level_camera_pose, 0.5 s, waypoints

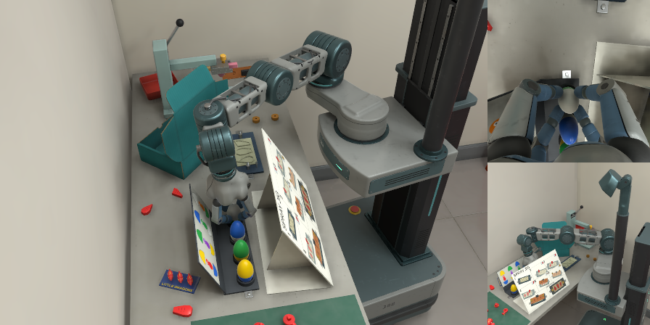R -68 975 890, 8 99 12, 81 0 -58, 32, tips 0 -27 155, 26 0 155, 0 24 155, -24 0 154. Base. Camera 1026, -3 67 74, 100 4 0
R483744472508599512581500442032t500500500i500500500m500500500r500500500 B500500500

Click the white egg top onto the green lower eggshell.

R483748473509599513581500442017t500506498i489500495m500490496r510500496
